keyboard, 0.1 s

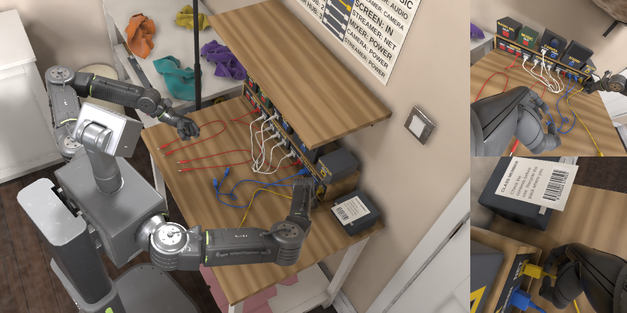R 335 1367 916, 13 56 82, 30 76 -57, 0, tips 14 30 90, 20 44 92, 6 37 55, -8 33 49, -18 33 45. L -97 1202 1020, 44 47 -77, -67 -41 -62, 10, tips 15 -23 91, 15 -55 91, 6 -37 63, -8 -34 55, -18 -33 50. Base. Camera 1395, 3 78 62, 100 -4 0

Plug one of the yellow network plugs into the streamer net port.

R> w1 thumb 1 0 -1 index 0 -2 -1 ring 0 1 -1
